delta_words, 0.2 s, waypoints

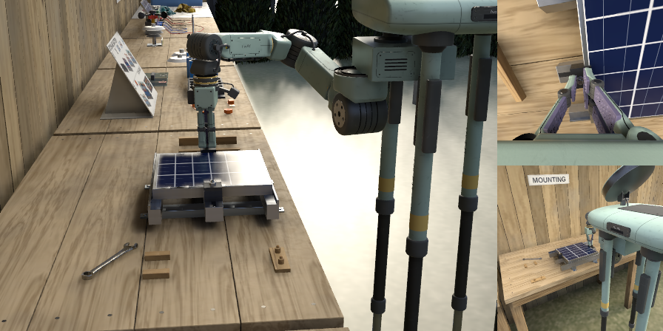R -113 491 1754, 0 100 0, -5 0 -100, 11. Base. Camera 599, 0 31 95, 100 1 0

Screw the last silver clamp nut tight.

R right 0 cw 30 close 11 B500500500
